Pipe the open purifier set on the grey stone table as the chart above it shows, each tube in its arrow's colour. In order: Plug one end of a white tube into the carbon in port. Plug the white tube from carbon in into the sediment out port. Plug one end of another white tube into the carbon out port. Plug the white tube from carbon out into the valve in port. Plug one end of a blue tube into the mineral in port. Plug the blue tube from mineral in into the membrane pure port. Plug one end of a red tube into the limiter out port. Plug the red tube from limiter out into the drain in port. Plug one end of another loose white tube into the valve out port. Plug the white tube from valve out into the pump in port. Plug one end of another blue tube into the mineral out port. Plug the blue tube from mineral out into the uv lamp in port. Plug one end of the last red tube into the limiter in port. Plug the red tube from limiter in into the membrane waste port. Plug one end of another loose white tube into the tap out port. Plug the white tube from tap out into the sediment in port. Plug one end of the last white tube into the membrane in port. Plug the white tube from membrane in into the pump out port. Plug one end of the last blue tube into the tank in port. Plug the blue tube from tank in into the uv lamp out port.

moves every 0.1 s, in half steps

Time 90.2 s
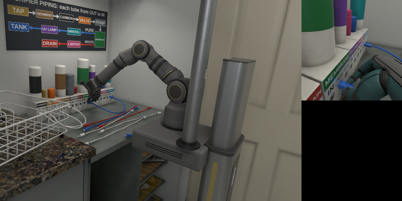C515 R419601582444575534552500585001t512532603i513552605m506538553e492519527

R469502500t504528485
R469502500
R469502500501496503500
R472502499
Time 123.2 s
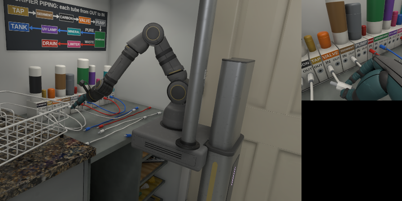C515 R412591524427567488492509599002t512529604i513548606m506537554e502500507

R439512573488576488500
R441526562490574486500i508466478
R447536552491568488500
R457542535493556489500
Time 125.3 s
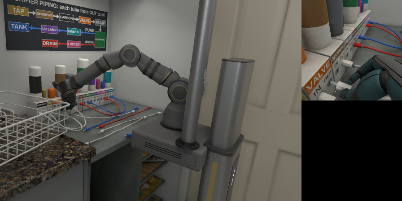C515 R397602538440576526554514583003t513528605i513549606m506538552e480524508

R492498505
hold
hold
R501500503
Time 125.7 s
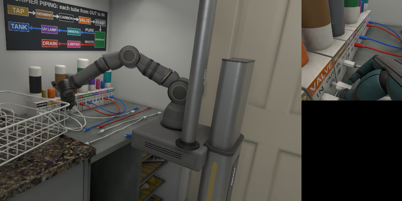C515 R396602539440576527555514583003t513528605i513549606m506538552e479525508

hold
hold
hold
R497498505
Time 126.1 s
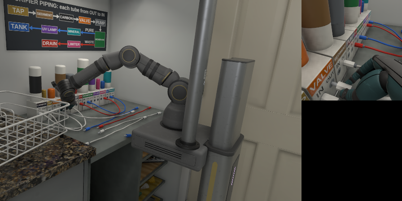C515 R396602539440576527555514583003t513528605i513549606m506538552e479525508

R491498506502500501500
R485496509
R480496509501498503500t504520493i503480492m500500501
R476496509t505523490i504477489
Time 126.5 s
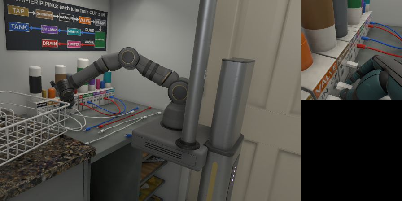C515 R394601540440575527554514583003t512529604i515549606m506538552e479527508

R475496506501498503500t506526488i505473486
R474498505501498503500t507528486i505469483
R474498505t507530484i507466480
R475498506t508531483i509462477
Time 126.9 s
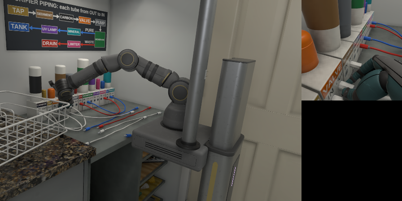C515 R392601540440575527554514583001t511532603i513552607m506538553e478529508

R476496504501496503500t506531483
R475496503
R476494504501496506500
R485496505500498504500
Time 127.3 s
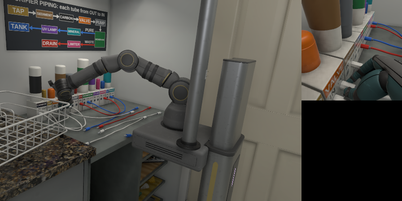C515 R392601540439575527554514583000t509534603i512554607m506538553e477530508

R494498506499498502500
R503500507500500500500
R507502507498500499500
R507502507
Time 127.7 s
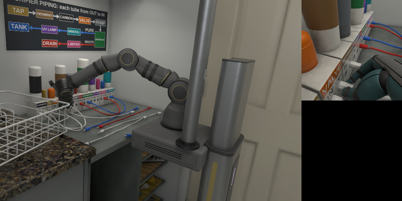C515 R393601540440575527554514583001t512532603i513551607m506538553e478528508

hold
R501500506500500500500t504531483i508463478
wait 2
R502500504t503525488i505472486
Rt501509497i502490497
Rt500499500i500501500
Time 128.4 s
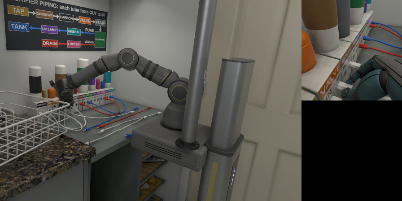C515 R393601540440575527554514583002t512529604i514550606m506538553e478528508

R502498504t500499500
R503494502t500499500i499502500
R509484501t500499500i499502500
R522470502500504500500t500497499i499505499m500500501
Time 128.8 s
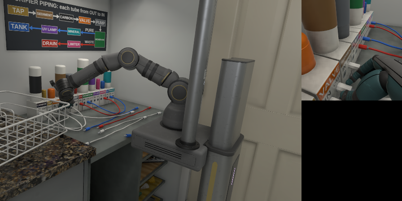C515 R394601540440575527554514583007t512526605i513552607m506538553e479527508

R542456505501510498500t501497500i500504499m500501503
R567452513501522498500t501498500i500502499m500500504
R589454524502536497500t501500501m499499507
R607464536503550495500i500499500m499499504
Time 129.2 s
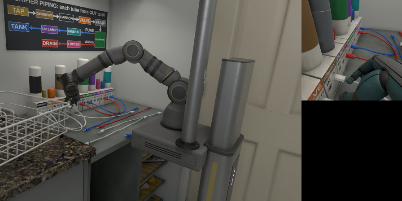C515 R404593542444576534563513576010t512524604i513555605m506538557e484518509

R615472543506562494500t500501500m499500503
R619482547506570494500i500499500m500500502
R619488550506574494500
R619494550505574491500
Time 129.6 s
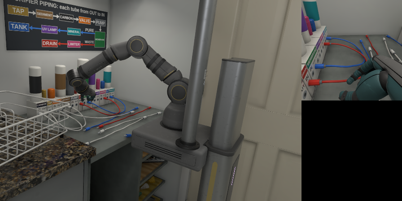C515 R422590549460575552585510552009t512525605i513555606m505537560e487514510

R620498553505574491500m500500501
R619502555505576491500m500500501
R618504556504576493500
R615508557504576493500m500500501
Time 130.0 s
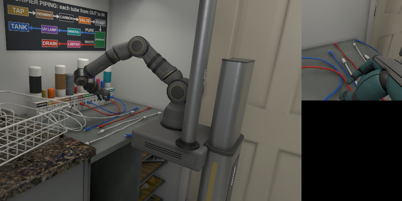C515 R446589560493575566600504505009t512525604i513555606m505537561e489514515

R613510558506574494500
R606514553506570494500
R596516550504564493500
R578518541503552495500
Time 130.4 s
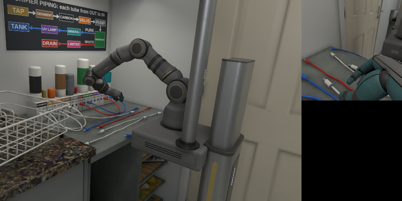C515 R463591568520572566595502468009t512525604i513555606m505537562e490517523

R562518533502540497500
R541516521502524497500
R523514512501512498500
R509510505
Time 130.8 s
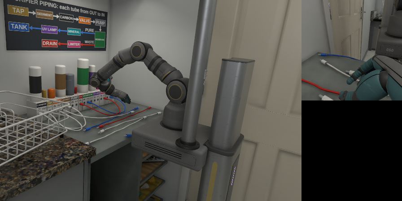C515 R474594573537571560585500447009t512525604i513555606m505537562e491520527

hold
hold
hold
R507512511500502500500
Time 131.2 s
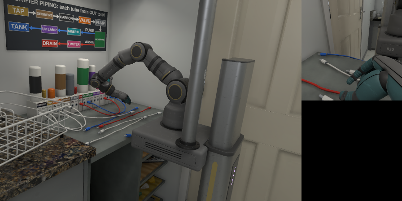C515 R475595574537571560585500447009t512525604i513555606m505537562e491520527

R512528522
R521548534500504500500
R524558541
R526560542500504500500
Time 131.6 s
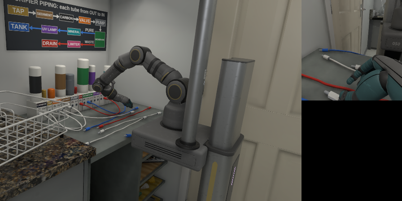C515 R478603579539571559584500445009t512525604i513555606m505537562e490524531

R524556538
R517546529
R512534519
R507522511499500502500
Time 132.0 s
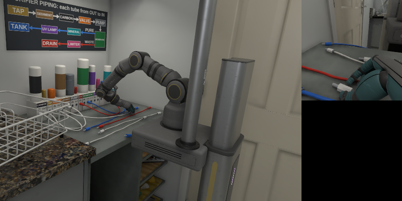C515 R481611584539571559583500444009t512525604i513555606m505537562e489531534

R504514505
R502508504
hold
R502504501
Ri500499500
hold
Rt499502500i500497500
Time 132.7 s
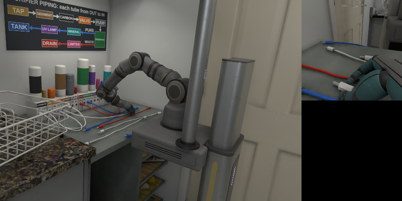C515 R481612584539571559583500444009t513525604i513554606m505537562e489531535

R501504503t499505500i500494500
R502506504
Rt499505500i500493500
R501504503t500506498i501492497
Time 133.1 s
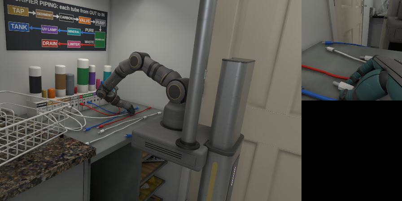C515 R481612584539571559583500444005t513527605i513551607m505537562e489532535

R500498504t501519492i503479491m500500498
R496488502t503531484i506469482m500500497
R490466496500496500500t504534481i505467479
R480448487500490500500t506527487i498474485m500500497
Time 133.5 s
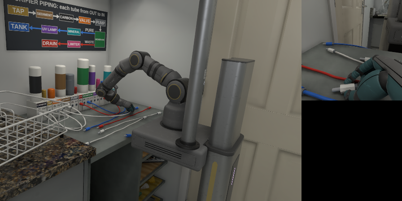C515 R480609584538571559584500445000t505531603i516548605m505537559e490530535

R458436477499476502500t511518493i500480490
R436434467496462502500t514514496i501485494m500500497
R416440457495448504500t515515495
R404448450495436504500i501485494m500500497
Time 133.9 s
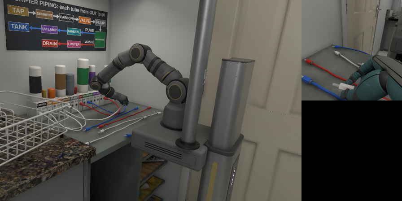C515 R469598579522573565594501466003t514528604i513549606m505537556e490522528

R396460448496428507500
R394468447496424507500t502517494m500500498
R390476449494422506500
R390482449494422506500t498516494m500500498
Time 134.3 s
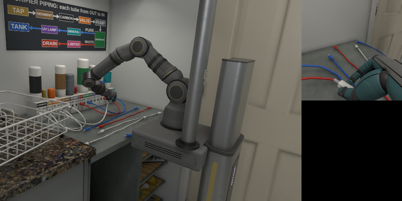C515 R449593570490575565599504511003t518528604i513549606m505537554e490515520

R388488452494422506500
R387492454495422509500
R388502457493422507500t499518493i503482492
R390508461493424507500t500521491i504479490m500501500
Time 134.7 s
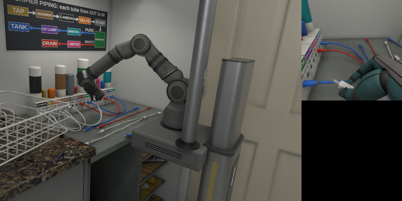C515 R428592561459576550583509554003t515529604i513550606m505537553e491512515

R399520466494426506500t501524489i505475488
R408530474496432507500t502527487i506472485
R430540485497444505500t503530485i507470483
R449542495497458505500t503532483i507467480
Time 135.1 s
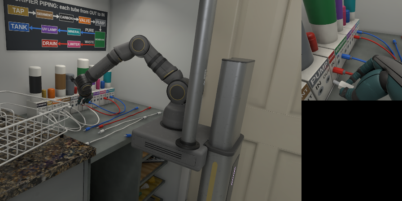C515 R413596556442576531559512580002t515529604i513549606m505538553e489513515

R470536503498474503500
R483524504
Rt502530485i506469482
R498504503t501523490i505476488m500500499
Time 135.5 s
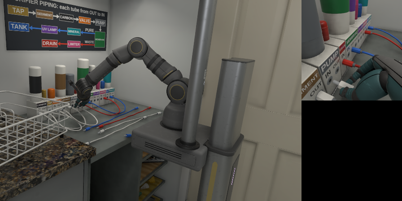C515 R409602556438575524549514586002t515529604i513549606m505538553e488516516

Rt500515494i503483493
Rt500515495
hold
R502500501
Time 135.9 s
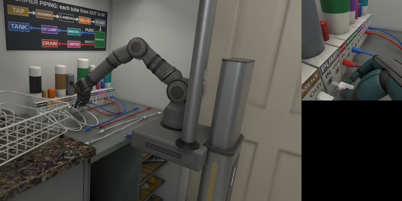C515 R409602556438575524549514586003t513528604i515550606m505538552e488516516

hold
hold
R498500503498506499500
R495500504498510499500t504516494
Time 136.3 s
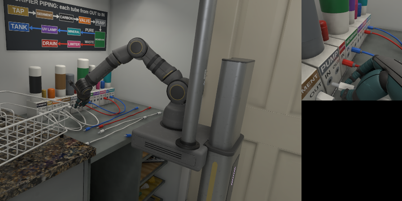C515 R409602556439575524551514585003t512528604i515550606m505538552e488516516

R492500505498512499500
R491500506498510499500
R491498506
R493498507
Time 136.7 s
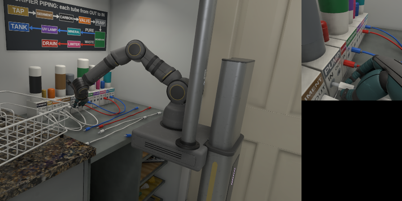C515 R407602557441576527556514582003t513528604i515550606m505538552e486519516

hold
hold
hold
R496498502500502500500
R491498504500504500500t505516494
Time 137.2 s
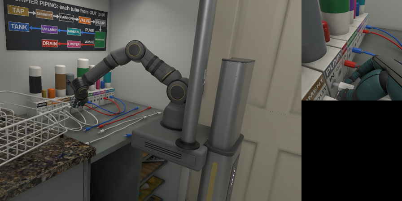C515 R407602557441576527556514582003t513528604i515550606m505538552e485519517

R482498506
R480498506t505518493i501482492
R475500506t506521491i503478490m500500501
R475498506501498503500t506524489i505476488
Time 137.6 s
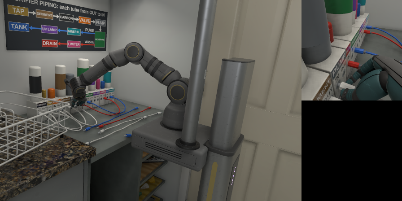C515 R405602558442576528557514581003t513529604i513550606m505538552e484522517

R474498505t506527487i506472485
R472498504t507528485i507468482
R472498504501498503500t505530484i508464479
R474498500
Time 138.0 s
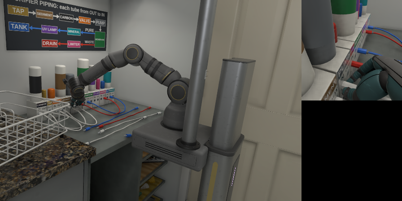C515 R403601558441576528557514581000t511533602i513553606m506538553e483524517

R477496500501496503500
R477496500501496503500
R486498501
R495500504500498500500
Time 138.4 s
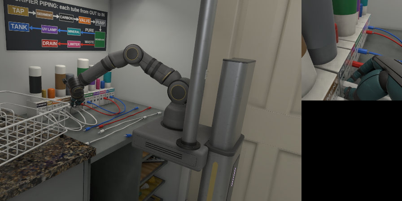C515 R402601558441575529557514581000t510534602i512554606m506538553e483524517

R504502505500500500500
R509502505
R509502505500500500500
hold
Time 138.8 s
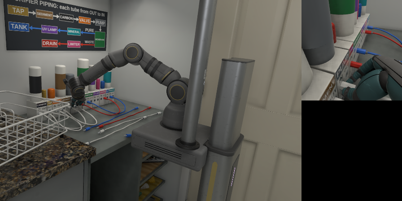C515 R403601559441576529557514581001t512531603i513551606m506538553e483522517

Ri508465480
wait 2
Rt502517493i504481492
R503500502t500501500i500499500
Rt500499500i499501500
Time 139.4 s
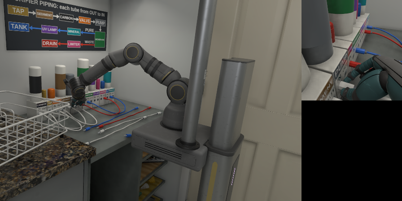C515 R404602559441576529557514581003t513529604i517552607m506538553e484522517

R501498503500500500500t499499500i495502500
R503494502t499499499i498502499
R508486502t500499499i499503499
R521468504500506500500t500498499i499503499
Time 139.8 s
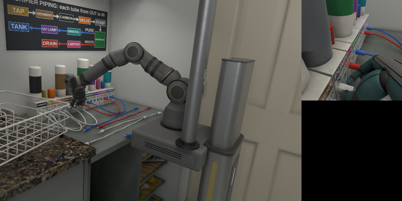C515 R405600559442576529558514581007t512527604i513554606m506538553e484521517

R539454505501514498500
R562448514502528497500m500500502
R580454526503542495500t500499501i499499500m500499505
R595464537505556496500i500499500m500498504
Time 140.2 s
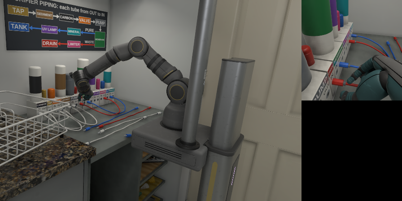C515 R416592562449576539571512569009t512525604i512556605m506537556e488515517

R602474544506566494500i500498500m500497505
R603482550506572494500m500499504
R603490554507576493500t501500500
R601496557507576493500m500500502
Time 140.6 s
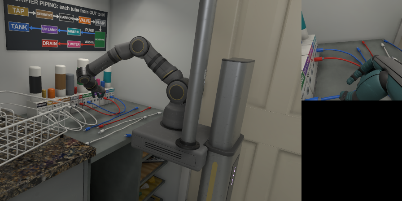C515 R434589571472576559594507534008t512525604i513554605m506536560e490515518

R601502557507576493500m500500502
R600506559507576493500
R598510558507574493500m500501501
R593512559506572494500
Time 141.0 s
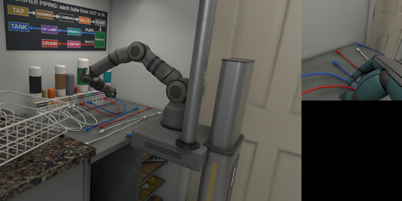C515 R452590581505573568599503490007t513525604i513554605m506536562e488520524

R586516555504568493500
R572518547503558495500
R557520537503544495500
R538518526504528498500
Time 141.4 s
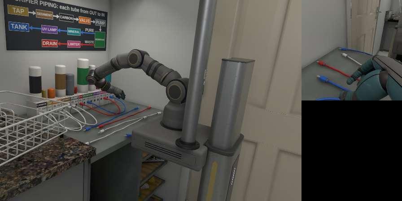C515 R465593589529572564591500458008t513525604i513554605m506536562e488529531

R521516515
hold
R503504502500502500500
hold
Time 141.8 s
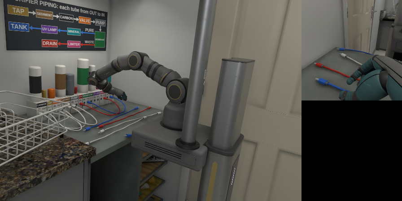C515 R467595590532571563589501454008t513525604i513554605m506536562e488531533

hold
hold
B497497500
B489487500
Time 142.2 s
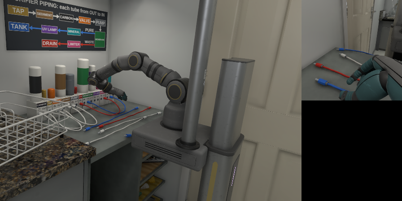C515 R468595590532571563589500454008t513525604i513554605m506536562e488532533

B480476500
B475469500
B478472500
R498500499 B487484500
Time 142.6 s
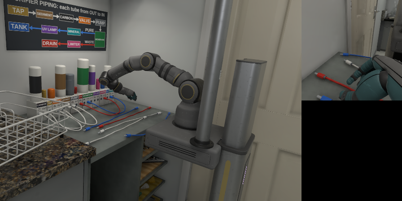C515 R483595596532571563589501454008t513525604i513554605m506536562e501531538

hold
hold
hold
hold
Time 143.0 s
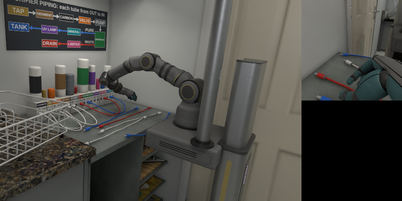C515 R482595595532571563589500454008t513525604i513554605m506536562e503532538

hold
hold
R505514510500498500500t500498500i500501500
R510528522t500497500i500502500
